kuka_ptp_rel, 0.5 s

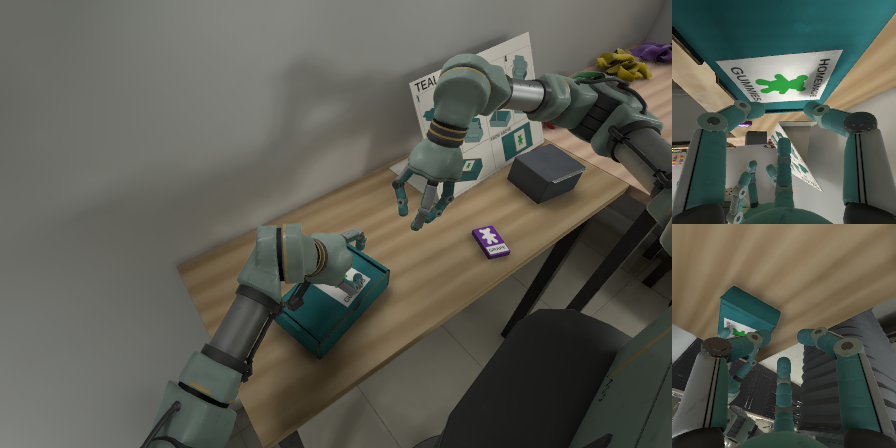R joints 82 51 -68 112 -114 109 23, 452 -187 155, -2 34 -94, -100 -6 0, 36, tips 0 -26 147, 22 13 146, -22 13 146. L joints 69 24 -70 101 -120 77 80, 505 -60 92, 8 -64 -76, 87 42 -26, 51, tips 0 34 147, 29 -17 147, -29 -17 146. Torso joints 362. Base. Camera 200 252 675, 49 -46 -74, -71 -70 -4

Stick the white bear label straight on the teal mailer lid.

R: PTP_REL {A1 -0.02, A2 -0.05, A3 -0.01, A4 -0.07, A5 0.00, A6 -0.01, A7 -0.01}
L: PTP_REL {A1 0.30, A2 0.01, A3 0.08, A4 0.08, A5 0.16, A6 0.24, A7 0.08}
L: GRIP(54.4)
